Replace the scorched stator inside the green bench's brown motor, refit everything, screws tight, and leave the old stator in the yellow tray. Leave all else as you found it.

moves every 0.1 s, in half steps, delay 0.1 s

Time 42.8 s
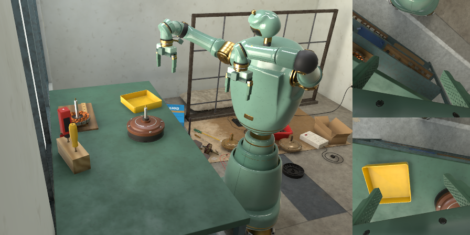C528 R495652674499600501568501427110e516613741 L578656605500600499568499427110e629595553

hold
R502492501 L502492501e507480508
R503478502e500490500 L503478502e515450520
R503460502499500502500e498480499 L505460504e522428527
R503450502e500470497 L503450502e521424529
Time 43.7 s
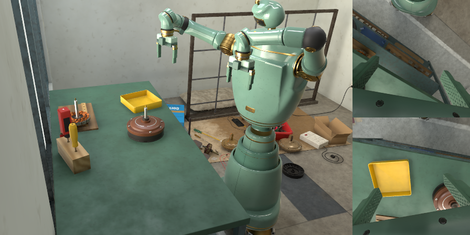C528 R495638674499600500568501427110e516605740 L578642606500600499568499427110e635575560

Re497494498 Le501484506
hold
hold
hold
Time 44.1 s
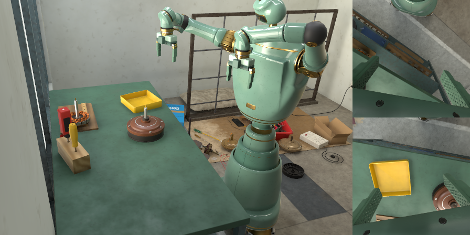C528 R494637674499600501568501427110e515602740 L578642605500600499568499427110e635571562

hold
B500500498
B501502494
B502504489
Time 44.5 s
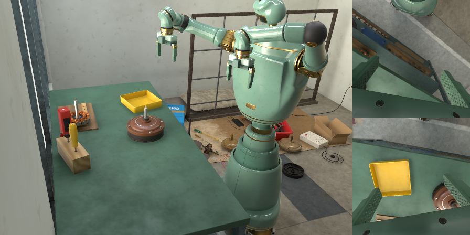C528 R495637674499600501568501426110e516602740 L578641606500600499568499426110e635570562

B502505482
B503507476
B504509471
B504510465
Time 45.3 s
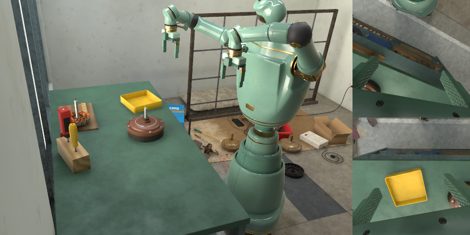C528 R500637692499600501553501415110e531602752 L569641609500600499553499415110e619570556

B508518440
B508519435
B509520432
B510521428
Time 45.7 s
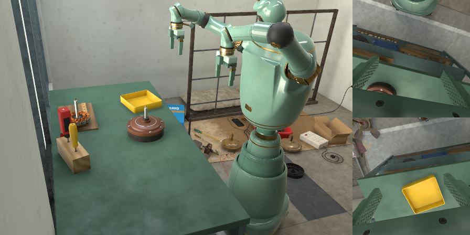C528 R509637709500600501536501407110e550602761 L561641615500600499536499407110e601570553

B511522425
R500500500 B511523422
B511523421
B512524418
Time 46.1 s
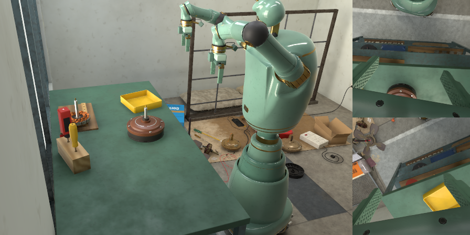C528 R523637727500600501514501401110e574602768 L553641623500600499514499401110e578570554

B512524416
B512525414
B512525413
B513525413
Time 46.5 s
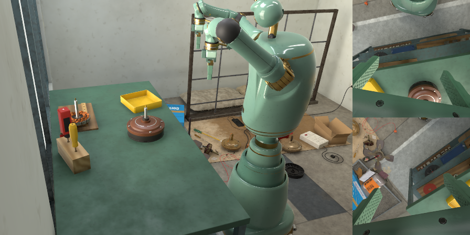C528 R544637742500600501489501401110e603602769 L546641634499600499489499401110e554570561

B513525414
B512525414
B512525414
B512524417
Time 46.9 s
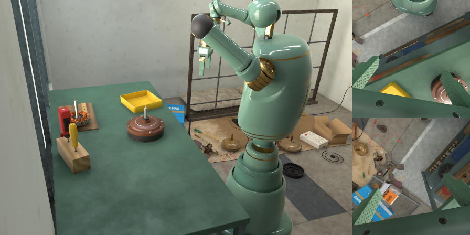C528 R568637752500600501464501407110e633602763 L543641647499600500464499407110e531570575

B512524417
B511523420
B511523422
B510522425
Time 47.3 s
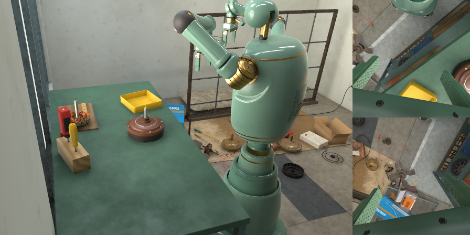C528 R592637755501600501442501418110e658602750 L542641659499600500442499419110e513570592

B509521430
B509520433
B509518437
B509517441
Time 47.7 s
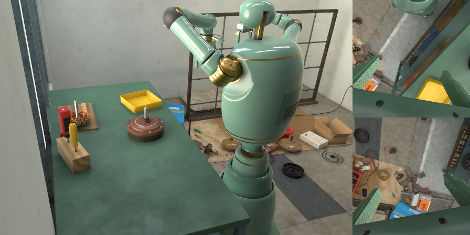C528 R613637753501600501426501432110e677602734 L544641669499600500426499432110e502570611

B508516445
B506515450
B505513456
B505511461
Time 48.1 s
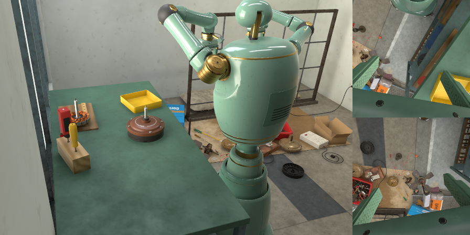C528 R629637749501600501417501445110e689602719 L547641677499600500417499445110e496570627

B505510467
B504509472
B503507478
B502505484
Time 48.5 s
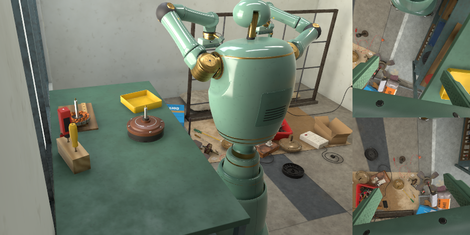C528 R637637745501600500412501453110e695602709 L550642682499600500412499453110e493570637

B501503491
B500501496
hold
hold
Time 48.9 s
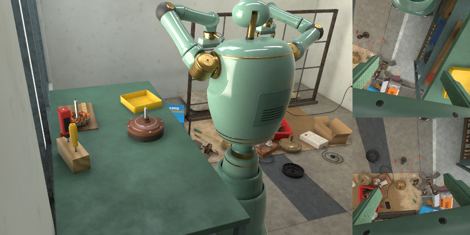C528 R639637744501600501411501455110e697602705 L550641682499600500411499455110e493570640

hold
hold
L478500493500498500500
L453500486502496501500
L424500476503492502500
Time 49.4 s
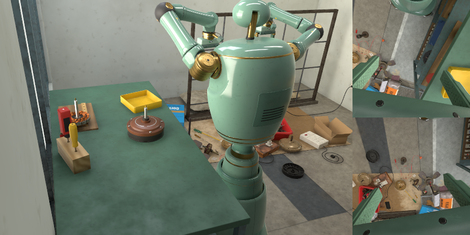C528 R640637744501600500411501455110e697602705 L547642682499600500411499454110e491571639

L405500472503490502500
L398500468502488501500
L395500466503488502500
L396500464503490502500
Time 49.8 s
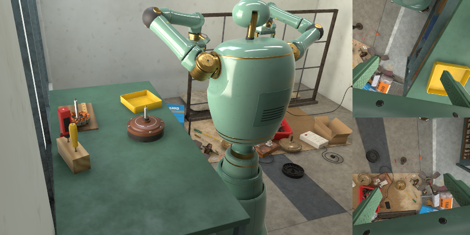C528 R639637744501600500411501455110e697602705 L527641676498600503415500447110e479574625

L396500462503488502500
L399500457502488504500
L399500454502488504500
L401502451502488504500
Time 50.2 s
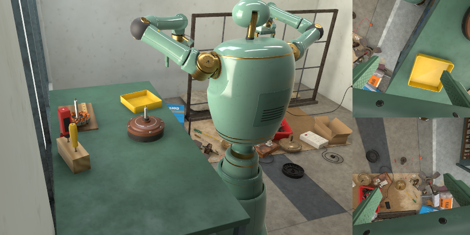C528 R639637744501600500411501455110e697602705 L504642667497600505420500441110e467582605

L402502446502488504500
L406500442502488504500e479574413
L407500437502488504500e488576415
L409502434502492504500e497576419
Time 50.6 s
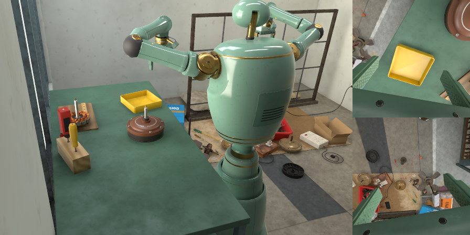C528 R639637744501600500411501455110e697602705 L484642655495600507425501434110e462595586

L415500433503496505500e504578427
L416500429
L418502423501502506500
L422502421501504506500
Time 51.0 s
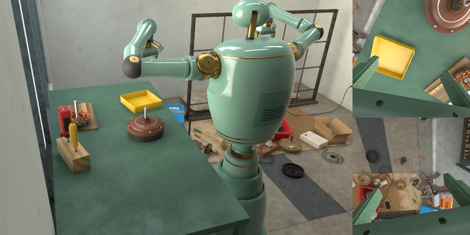C528 R639637744501600500411501455110e697602705 L465642640493599509427501432110e463612569

L424500418502502504500
L428500413502502504500e531540448
L432500409e535524446
L436500407499500504500e536516447
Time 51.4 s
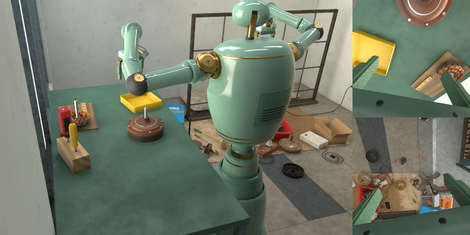C528 R639637744501600500411501455110e697602705 L449643623492599512425502434110e468626556

L437500405501502506500e539510447
L440500402501502506500e539504450
L442498402501502506500e535500459
L444498403e533500465
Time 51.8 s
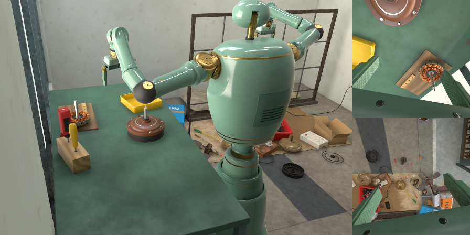C528 R639637744501600500411501455110e697603705 L436643603490598514424501435110e477628545

L446500404502502504500e527496473
L445500401502502504500e525494474
L444500400502502504500e519490479
L444500403502502504500e514480488
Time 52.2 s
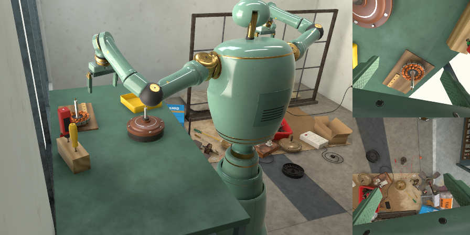C528 R639637744501600501411501455110e697602705 L425644582488598516423501436110e483628539

L442498402502502504500e505480494
L444498403501502506500e495490503
L444500403501502506500e486488512
L443500404
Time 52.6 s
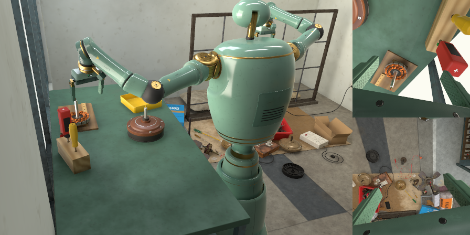C528 R639637744501600501411501455110e697602705 L413644561487597518422501438110e484625537

L446498407501502506500
L457498426
L469500445
L483500474
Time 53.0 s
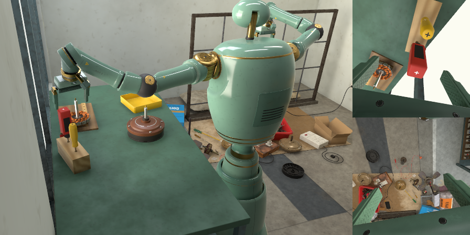C528 R639637744501600501411501455110e697602705 L403644544486597520420501439110e477621544

L493500492499500502500
hold
hold
hold
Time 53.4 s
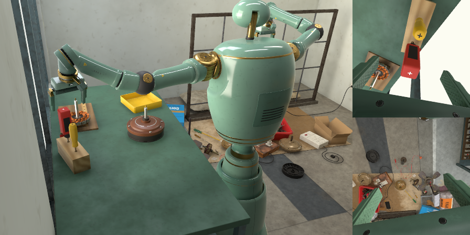C528 R639637744501600501411501455110e697602705 L401644542485597520420500439110e475620547

hold
L500498500
hold
L499498502
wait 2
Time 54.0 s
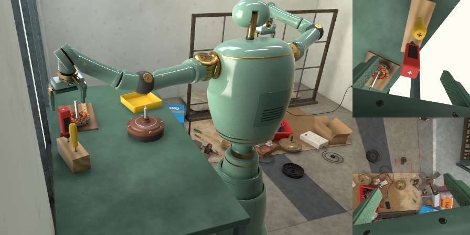C528 R639637744501600501411501455110e697602705 L401644542485597520420500439110e475619547

hold
L495504509492500497493
L488510519486500492479
L479518530479500488500
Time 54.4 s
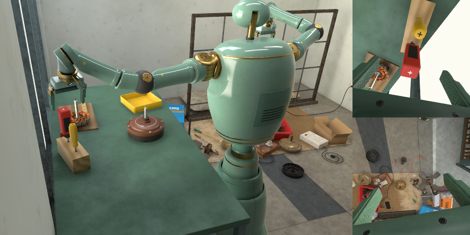C528 R639637743501600501411501455110e697602705 L400645543487598516420499439093e474619547

L474526536474502485490
L478536531479502488500
L483548522486500492492
L491560508
